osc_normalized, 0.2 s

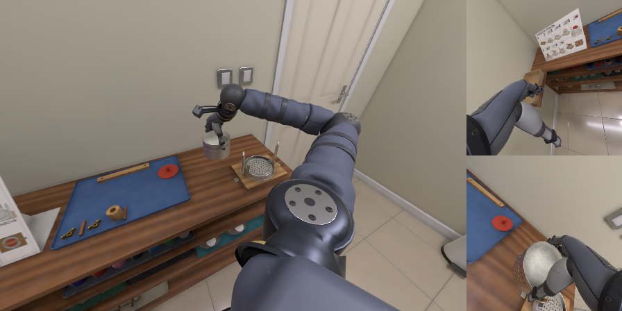R 430 -486 1098, 0 0 -100, 89 -45 0, 96, tips 14 -12 123, 22 111 121, 4 110 125, -13 106 122, -27 99 105. L 311 461 1234, 0 0 -100, -100 0 0, 96, tips 15 12 123, 21 -106 124, 4 -106 125, -13 -107 122, -28 -104 102. Base. Head -59 39. Camera 96 -74 1441, 41 -67 -63, -85 -52 0

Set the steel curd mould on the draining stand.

[-0.184, -0.218, 0.066, 0.004, -0.003, -0.136, -0.91, 0.000, 0.000, 0.000, 0.000, 0.000, 0.000, 0.000, 0.000, 0.000, 0.000, 0.000, 0.000, 0.000, 0.000, 0.000, 0.000, 0.000, 0.000, 0.000, 0.000, 0.000, -1.00, 0.000, 0.000, 0.000, 0.000, 0.000, 0.000, 0.000, 0.000, 0.000, 0.000, 0.000, 0.000, 0.000, 0.000, 0.000, 0.000, 0.000, 0.000, 0.000, 0.000]
